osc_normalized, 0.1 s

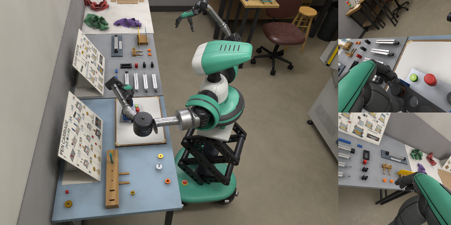R 403 -458 329, 0 1 -100, 100 0 0, 96, tips 15 -12 123, 21 106 124, 4 106 125, -13 107 122, -28 104 102. L 539 120 98, 0 1 -100, 15 99 1, 28, tips 15 -26 124, 23 -69 125, 6 -69 125, -10 -42 59, -22 -41 53. Base. Camera -90 1157 1286, 22 -64 -73, -92 -38 6

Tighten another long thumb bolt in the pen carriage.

[0.000, 0.000, 0.000, 0.000, 0.000, 0.000, -1.00, 0.000, 0.000, 0.000, 0.000, 0.000, 0.000, 0.000, 0.000, 0.000, 0.000, 0.000, 0.000, 0.000, 0.000, 0.000, -0.001, 0.001, 0.003, -0.002, -0.003, 0.295, 0.40, 0.000, 0.000, 0.000, 0.000, 0.000, 0.000, 0.000, 0.000, 0.000, -0.002, -0.003, 0.007, 0.000, 0.000, 0.000, 0.000, 0.000, 0.000]
